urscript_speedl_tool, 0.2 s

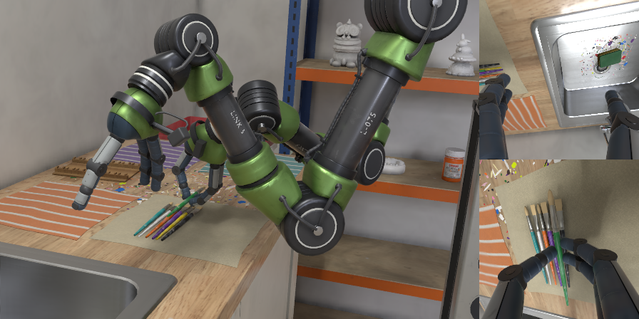R -77 364 1036, -25 95 17, 89 30 -34, 4, tips 0 -11 145, 12 10 147, -12 11 146. L -164 267 771, -24 97 7, -50 -6 -86, 126, tips 0 75 145, 12 -74 147, -12 -74 147. Base. Camera 1330, 1 27 96, 100 -5 0

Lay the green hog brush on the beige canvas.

speedl(in_tool([-0.013, 0.029, 0.066, -0.04, -0.02, 0.01]), a=5) # right
rq_move(255) # right
set_thumb([0.000, 0.000, 0.000]) # right
set_index([0.000, 0.000, 0.000]) # right
set_middle([0.000, 0.000, 0.000]) # right
speedl(in_tool([0.000, 0.000, 0.000, 0.00, 0.00, 0.00]), a=5) # left
rq_move(0) # left
set_thumb([0.000, 0.000, 0.000]) # left
set_index([0.000, 0.000, 0.000]) # left
set_middle([0.000, 0.000, 0.000]) # left
set_base([0.000, 0.000, 0.00])
